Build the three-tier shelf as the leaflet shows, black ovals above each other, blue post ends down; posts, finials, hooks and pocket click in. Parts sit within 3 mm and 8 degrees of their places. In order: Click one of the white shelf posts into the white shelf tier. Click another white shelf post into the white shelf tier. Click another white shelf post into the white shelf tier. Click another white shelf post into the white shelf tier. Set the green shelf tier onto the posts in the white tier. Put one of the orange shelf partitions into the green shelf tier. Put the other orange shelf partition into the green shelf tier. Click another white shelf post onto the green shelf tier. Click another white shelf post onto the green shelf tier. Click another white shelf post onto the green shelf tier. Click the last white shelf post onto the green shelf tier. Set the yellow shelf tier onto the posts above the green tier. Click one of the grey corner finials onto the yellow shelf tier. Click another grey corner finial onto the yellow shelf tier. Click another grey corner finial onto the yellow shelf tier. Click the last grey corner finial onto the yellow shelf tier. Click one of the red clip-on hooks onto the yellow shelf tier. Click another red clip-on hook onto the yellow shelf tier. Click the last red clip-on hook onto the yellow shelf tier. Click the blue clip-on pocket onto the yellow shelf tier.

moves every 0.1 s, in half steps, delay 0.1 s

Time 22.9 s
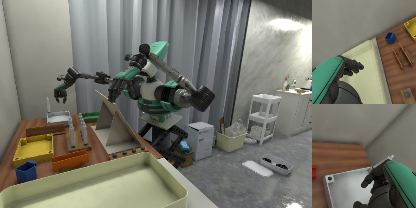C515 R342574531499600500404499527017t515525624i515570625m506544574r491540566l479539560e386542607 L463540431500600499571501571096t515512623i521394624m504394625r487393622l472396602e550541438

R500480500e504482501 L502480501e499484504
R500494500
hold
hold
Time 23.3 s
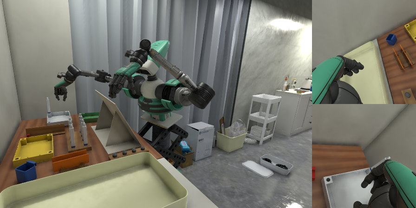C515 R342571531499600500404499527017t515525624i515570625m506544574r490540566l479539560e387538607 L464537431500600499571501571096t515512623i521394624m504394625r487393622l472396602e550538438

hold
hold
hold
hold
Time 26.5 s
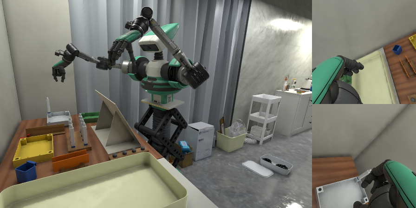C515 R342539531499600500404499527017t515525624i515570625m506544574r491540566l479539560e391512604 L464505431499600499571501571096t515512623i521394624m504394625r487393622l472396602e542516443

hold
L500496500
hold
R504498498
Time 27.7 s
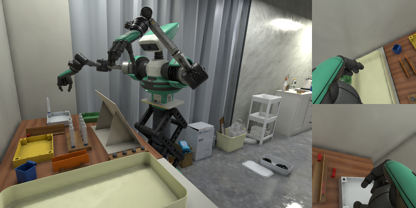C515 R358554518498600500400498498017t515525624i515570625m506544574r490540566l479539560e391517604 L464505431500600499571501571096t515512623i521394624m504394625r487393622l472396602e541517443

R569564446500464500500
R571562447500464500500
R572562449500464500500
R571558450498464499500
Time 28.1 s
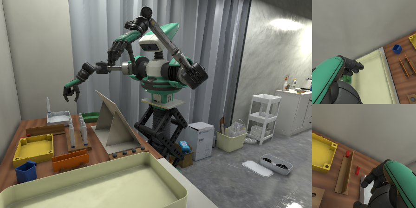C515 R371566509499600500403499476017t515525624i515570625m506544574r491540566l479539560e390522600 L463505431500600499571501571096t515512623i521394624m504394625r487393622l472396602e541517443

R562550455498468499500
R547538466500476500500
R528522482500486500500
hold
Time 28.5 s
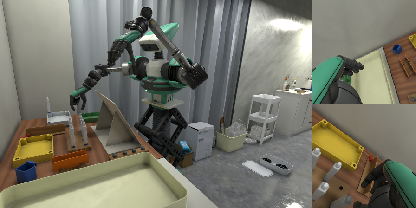C515 R384577499500600500411500455017t515525624i515570625m506544574r490540566l479539560e391526595 L464505431500600499571501571096t515512623i521394624m504394625r487393622l472396602e541517443

hold
hold
R500498500
hold
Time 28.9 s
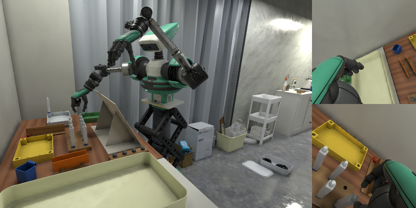C515 R386579498500600500413500451017t515525624i515570625m506544574r491540566l479539560e391526594 L464505431500600499571501571096t515512623i521394624m504394625r487393622l472396602e541517443

hold
R500498500
hold
R500498500
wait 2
R502510501501498498500
R502522504
R502528504501498498500
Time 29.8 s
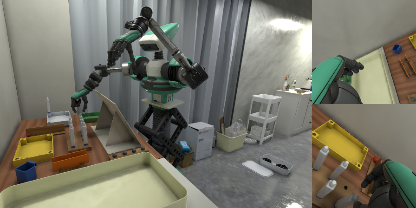C515 R387580498500600500413501450017t515525624i515570625m506544574r491540566l479539560e391526594 L464505431500600499571501571096t515512623i521394624m504394625r487393622l472396602e541517443

R500524503
R502516501
hold
R500500500
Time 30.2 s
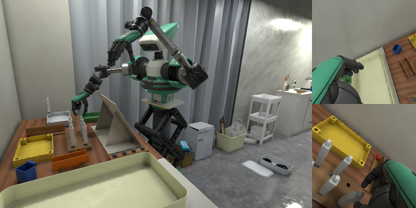C515 R387584498501600501413501450017t515525624i515570625m506544574r491540566l479539560e391528595 L463505431500600499571501571096t515512623i521394624m504394625r487393622l472396602e541517443

Rt500501500i500498500
Rt500504500i500495500
hold
Ri500495500
Rt500503500i500495500
Ri500495500
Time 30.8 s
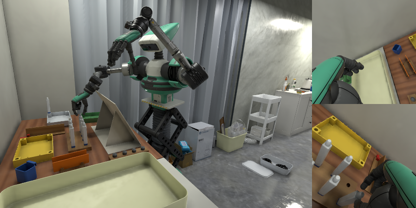C515 R387585498501600501413501450011t515528624i516565625m506544574r490540566l479539560e391528595 L464505431500600499571501571096t515512623i521394624m504394625r487393622l472396602e541517443

Rt500503500i500495500
Rt499503500i500495500
Rt500503500i501495500
Rt500503500i501494500
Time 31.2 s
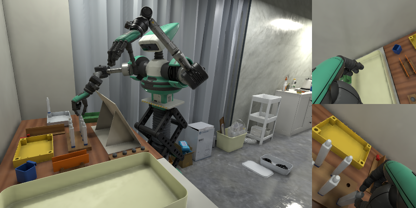C515 R387584498501600501413501450006t515531624i516560626m506544574r490540566l479539560e391528595 L464505431500600499571501571096t515512623i521394624m504394625r487393622l472396602e541517443

Rt500504500i501494500
Rt500503499i500496498
Rt501508497i501491496m500500498r500501498l500501498
Rt501514495i502487494m501500497r500500497l500500497
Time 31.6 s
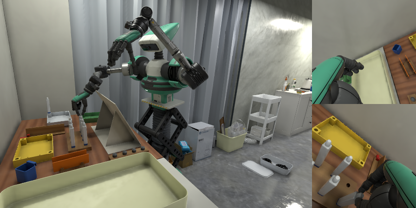C515 R387584498501600501413501450002t515532625i516556626m506544574r490540566l479539560e391528595 L464505431500600499571501571096t515512623i521394624m504394625r487393622l472396602e541517443

hold
Ri502487495m500500497r500500497l501500497
Rt502513496m500500497r500500497
Rm500500497l501501498
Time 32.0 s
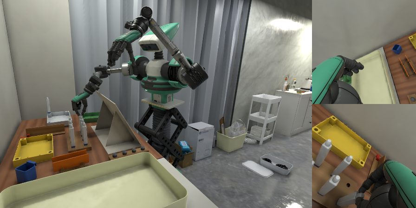C515 R387585498501600501413501450001t515533624i516555625m507544571r491540563l479539556e391528595 L463505431500600499571501571096t515512623i521394624m504394625r487393622l472396602e541517443

Rm500500497r499500497l500500498
hold
R500488500m500500497r500500497l500500498
R500466500
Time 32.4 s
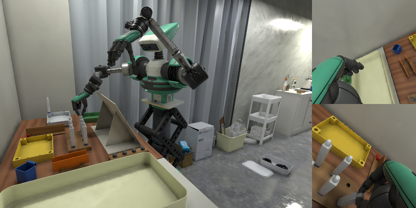C515 R387585498501600501413501450001t515533624i516555625m506544567r490540559l479540554e391528595 L464505431500600499571501571096t515512623i521394624m504394625r487393622l472396602e541517443

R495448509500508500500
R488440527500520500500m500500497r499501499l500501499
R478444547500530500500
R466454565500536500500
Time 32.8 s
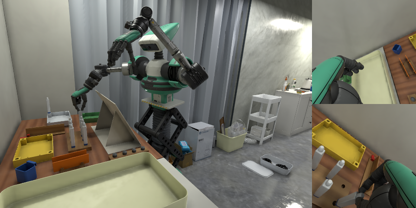C515 R386578499501600500412501453001t515533624i516555625m507544565r491540558l479540552e391525596 L464505431500600499571501571096t515512623i521394624m504394625r487393622l472396602e541517443

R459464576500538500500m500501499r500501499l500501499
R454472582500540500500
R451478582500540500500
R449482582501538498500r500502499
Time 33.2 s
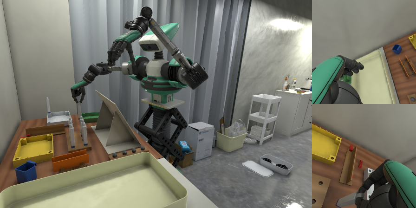C515 R379569512500600500403500476001t515533624i516555625m507545563r490541557l478541551e391522605 L464505431500600499571501571096t515512623i521394624m504394625r487393622l472396602e541517443

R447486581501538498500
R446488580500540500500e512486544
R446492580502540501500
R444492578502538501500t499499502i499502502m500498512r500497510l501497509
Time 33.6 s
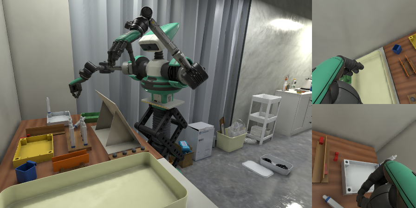C515 R368565529501600499400501503000t516539622i517549623m507545562r490543556l478542551e393521615 L464505431500600499571501571096t515512623i521394624m504394625r487393622l472396602e541516443

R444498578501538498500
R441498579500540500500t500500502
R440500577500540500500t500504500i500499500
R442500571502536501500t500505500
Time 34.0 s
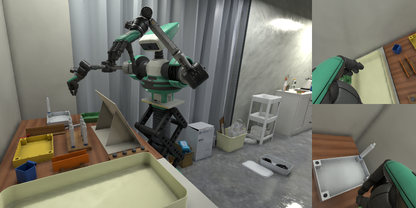C515 R355564546501600499406501534000t515537624i517552625m507543574r490540565l479539559e396519622 L464505431500600499571501571096t515512623i521394624m504394625r487393622l472396602e541516443

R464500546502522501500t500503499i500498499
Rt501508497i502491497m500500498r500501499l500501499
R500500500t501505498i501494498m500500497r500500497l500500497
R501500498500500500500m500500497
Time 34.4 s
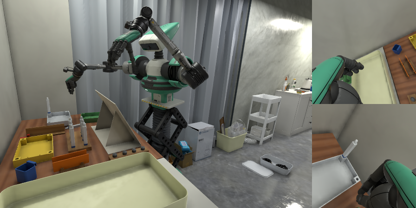C515 R347564556500600500413500549000t515540624i517551625m507543574r490540566l479539560e397519625 L463505431500600499571501571096t515512623i521394624m504394625r487393622l472396602e541516443

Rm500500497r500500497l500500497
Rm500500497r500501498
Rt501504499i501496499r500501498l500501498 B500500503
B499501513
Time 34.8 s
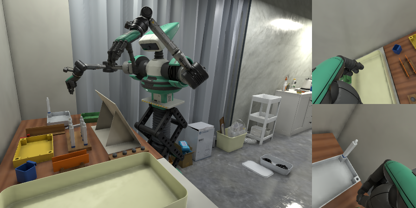C515 R348564556500600500413501549000t515540624i517551625m507543569r490541562l479539556e397519625 L464505431500600499571501571096t515512623i521394624m504394625r487393622l472396602e541516443

B497501529
Rm500501499 B496502545
B495503559
Rt500504499 B494504568
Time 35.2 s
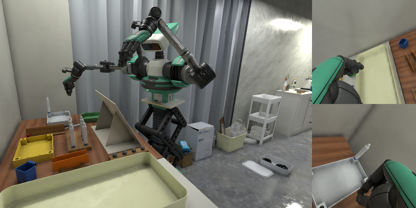C515 R350565541501600500409501541000t515539624i517551625m507544568r490541561l478540555e394519617 L477505428500600499564501577096t515512623i521394624m504394625r487393622l472396602e551516446

B493503573
B493503572
B493503567
B494503556
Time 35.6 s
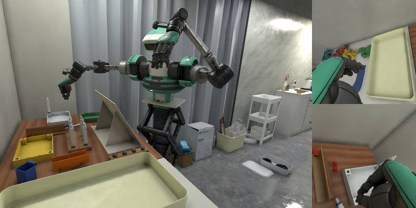C515 R360564511500600500402501522000t515539624i517551625m507544568r490541561l478540555e388519594 L507505425500600499547501588096t515512623i521394624m504394625r487393622l472396602e575516457

Rt501504498 B496502541
B498501524
Ri500497499 B500500513
Rt500503499 B502499517
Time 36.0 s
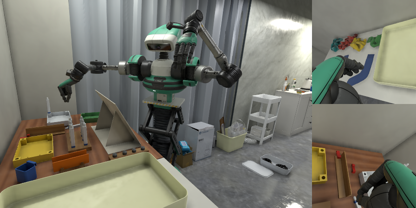C515 R368564497500600500401500512000t515539624i517550625m507544568r490541561l478540555e387519580 L523505426500600499538501592096t515512623i521394624m504394625r487393622l472396602e590516467

B503497531
B504496548
Ri501498499 B505495561
B506495569
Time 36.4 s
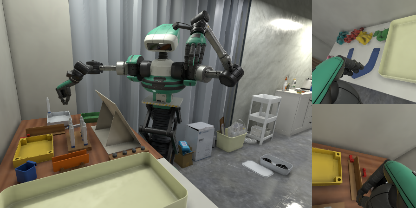C515 R374565481501600500400501501000t515539624i517550625m507544568r490541561l478540555e384519569 L535505427500600499529501596096t515512623i521394624m504394625r487393622l472396602e596516473

B507494573
B507494571
Rm500500501 B506494565
Ri500501500 B504496553
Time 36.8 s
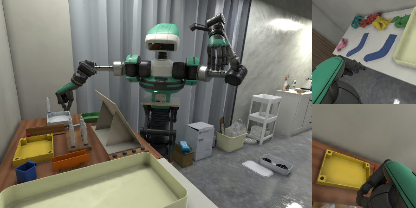C515 R388564456501600500401501484000t514538624i518548625m507544568r490541561l478540555e383519541 L556505431500600499511501599096t515512623i521394624m504394625r487393622l472396602e610516489

B503497538
B502498520
hold
hold
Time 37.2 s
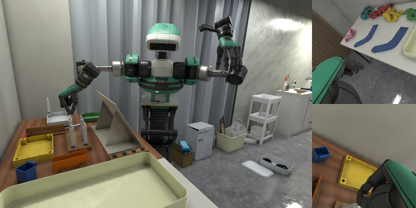C515 R399564442500600500404500473000t514538624i518549625m507544569r490541561l478540555e385519526 L570505436500600499500501600096t515512623i521394624m504394625r487393622l472396602e616516500

hold
Rt500504498
hold
hold
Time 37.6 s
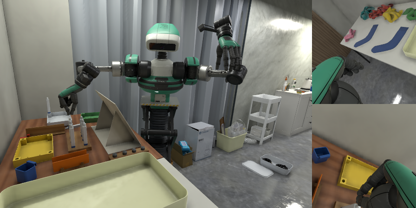C515 R399564442501600500404501473000t514538624i518549625m507544569r490541561l478540555e385519525 L569505436500600499500501600096t515512623i521394624m504394625r487393622l472396602e616516500

hold
R486500525502504500500
R472502552504510502500t500501499i500505501r500500501l501500501
R452506574504516502500t500492500i499514502m500499503r500500502l500500502
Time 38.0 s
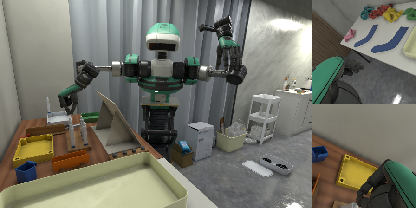C515 R397565445500600501403501474000t514537624i518548625m507544569r490541561l478540555e384519527 L569505436500600499500501600096t515512623i521394624m504394625r487393622l472396602e616516500

R438514583506520502500t500484500i498523502m500499505r500498503
R429520590508524501500t500484501i498523501r500499503l500500502
R431526592508524501500t500490500i498515498l500500502
R437526593508524501500i499506498r500500502
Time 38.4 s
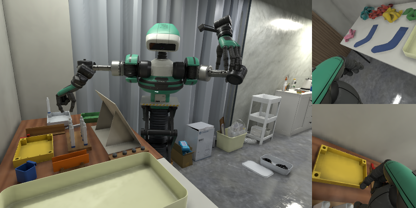C515 R385568462499600505401500489018t514523624i516569627m507543573r490540564l478540557e381518541 L569505436500600499500501600096t515512623i521394624m504394625r487393622l472396602e616516500

R443528597510526499500i499501499r500500502
R450528602510528499500t501501500i500499500l501500501
R458530606510528499500r500501501
R464530607510530499500t500501501i500499500e509490565
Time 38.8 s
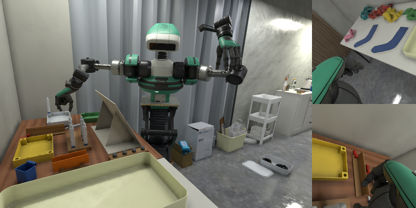C515 R374574482501599511400500507021t515522624i515572626m507543574r490540566l479540559e380515556 L569505436500600499500501600096t515512623i521394624m504394625r487393622l472396602e616516500

R470530607510530499500l500499501e513492561
R478532606512532499500e513492561
R483536610512532497500t500501500i499499500
R488540607512532497500
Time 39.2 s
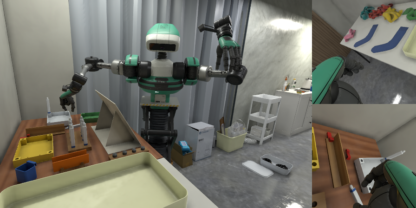C515 R368580504505598517404499528020t515522625i515571625m507543574r490540566l479539560e382513570 L569505436500600499500501600096t515512623i521394624m504394625r487393622l472396602e616517499

R492548607512534497500i500499500
R496556599512536495500e513494531
R499566590512536495500e508502519
R500578574511536493500e498508496
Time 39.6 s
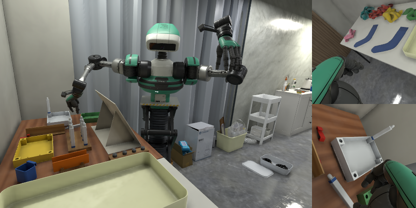C515 R367589523511597522412499548019t515523624i515571626m507543574r490540566l479539560e386510579 L569505436500600499500501600096t515512623i521394624m504394625r487393622l472396602e616516500

R500584556509534493500e490510479
R501572534508528495500e488514471
R501552516506520498500
R500526504502510498500
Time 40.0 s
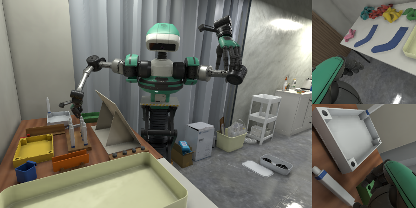C515 R367606535521595525427498568019t515523624i515571626m507543574r490540566l479539560e384512576 L569505436500600499500501600096t515512623i521394624m504394625r487393622l472396602e616516500

hold
R500500500500500500500
hold
hold
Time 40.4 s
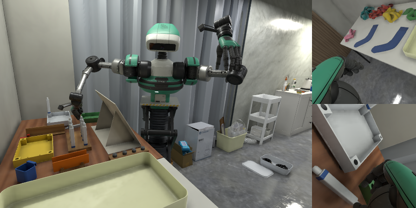C515 R368608536522594525429498570019t515523624i515571626m507543574r490540566l479539560e384513574 L569505436500600499500501600096t515512623i521394624m504394625r487393622l472396602e616516499

R504518498500498500500
R506534498
R504542498502498500500
R502536498
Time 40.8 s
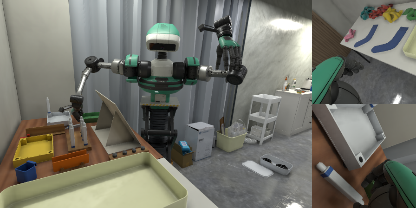C515 R368612535522594525428498570019t515523624i515571626m507543574r490540566l479539560e383513571 L569505436500600499500501600096t515512623i521394624m504394625r487393622l472396602e616516499

R500522500
hold
R500500500
Rt500503500i500497500
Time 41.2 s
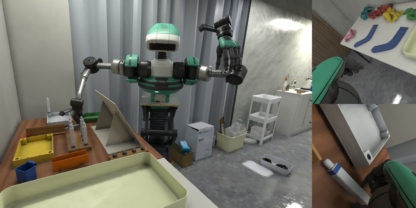C515 R368616535522594526428498569019t515523624i515571626m507543574r490540566l479539560e382515568 L569505436500600499500501600096t515512623i521394624m504394625r487393622l472396602e616516499

R500500500t500505500i500495500
Ri500495500
Rt500504500i500494500
Rt500504500i500494500
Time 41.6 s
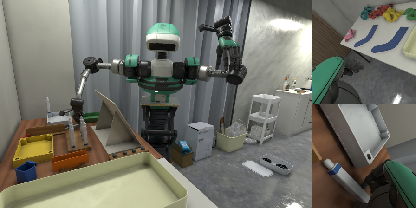C515 R368616535522594526428498569013t515527624i515567626m507543574r490540566l479539560e382515568 L569505436500600499500501600096t515512623i521394624m504394625r487393622l472396602e616516499

Rt500504500i500494500
Rt500504500i501494500
Rt500504500i501494500
Rt500504499i501495498r500500499l500500499
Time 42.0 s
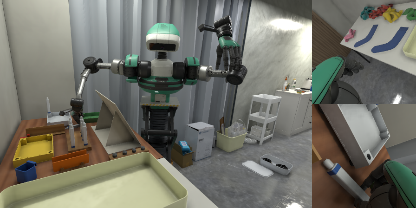C515 R368616535522594526428498569007t515530625i516561626m507543574r490540566l479539560e382515568 L569505436500600499500501600096t515512623i521394624m504394625r487393622l472396602e616516499

Rt501510497i502489496m500500498r500500497l500500498
Rt502517494i503483493m500500497l501500497
Rt502518494r500500497
Ri502483493m500500497r500500497l501501497
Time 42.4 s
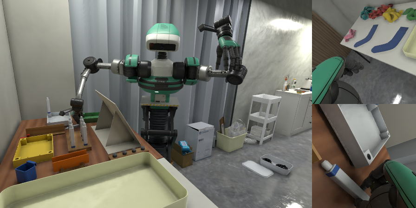C515 R368616535522594526428498569004t515532624i517559626m507543572r490540564l479539558e382515568 L569505436500600499500501600096t515512623i521394624m504394625r487393622l472396602e616516499

Rm500500497
Rm500500497r500500497l500500498
Ri503483494m500500497r500500497l500500498
hold
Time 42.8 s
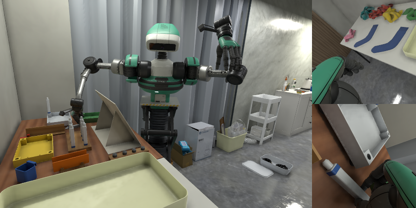C515 R368616535522594526428498569004t515532624i516559625m507543569r491540561l479540555e382515568 L569505436500600499500501600096t515512623i521394624m504394625r487393622l472396602e616516499

Rm500500497r499500497l500501498
R500490500
R500474500m500500497r500501498l500501498
R500460500
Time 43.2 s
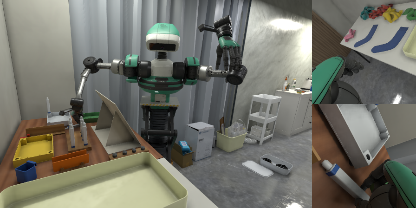C515 R368616535522594526428498569004t515532624i516559626m507544565r490540558l479540553e382514568 L569505436500600499500501600096t515512623i521394624m504394625r487393622l472396602e616516499

R502452502e509492531
R502450502m500501499r499501499l500501499e511496535
R500450500e511494531
R500456500e508492519
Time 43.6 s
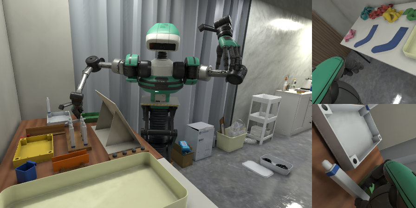C515 R369606535522594526428498569005t515532624i516559626m507544563r490541557l478541551e384513574 L569505436500600499500501600096t515512623i521394624m504394625r487393622l472396602e616516500

R500460500r500502499e508490519
R500472500
hold
R500496500
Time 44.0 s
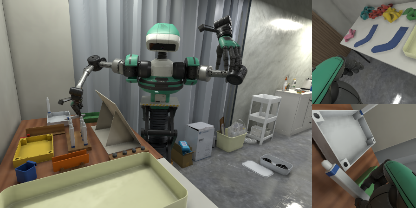C515 R368599535522594526428498569005t515532624i516559626m507545563r490543556l478542551e385511578 L569505436500600499500501600096t515512623i521394624m504394625r487393622l472396602e616516499

hold
hold
B500500497
B499501487
B498503472
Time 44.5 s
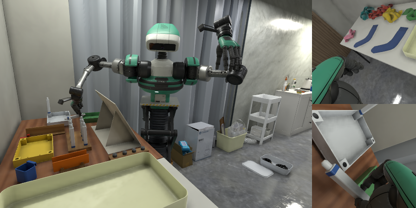C515 R368599535522594526428498569005t515532624i516559626m507545563r490543556l478542551e385511578 L569505436500600499500501600096t515512623i521394624m504394625r487393622l472396602e616516499

B496505457
B495506444
B495507433
B495507426
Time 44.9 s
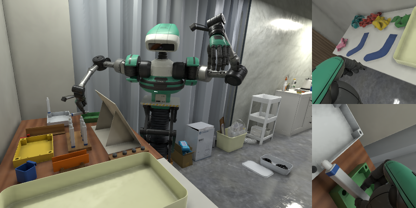C515 R368599556525594523438498578005t515532624i516559626m507545563r490543556l478542551e390511593 L554505431500600499513501599096t515512623i521394624m504394625r487393622l472396602e610516489

B494508422
B494508422
B494508425
B495507432
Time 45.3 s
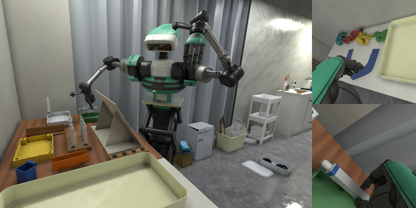C515 R374599588530594517456498590005t515532624i516559626m507545563r490543556l478542551e402511620 L528505426500600499534501594096t515512623i521394624m504394625r487393622l472396602e596516471

B495506441
B496505454
B497503469
B499501484
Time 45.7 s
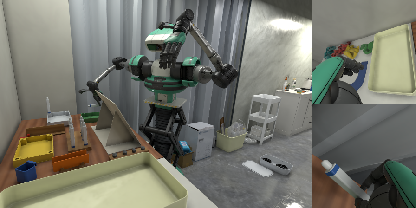C515 R382599610532594512470498596005t515532624i516559626m507545563r490543556l478542551e416511639 L510505426500600499548501588096t515512623i521394624m504394625r487393622l472396602e582516460

hold
hold
hold
hold
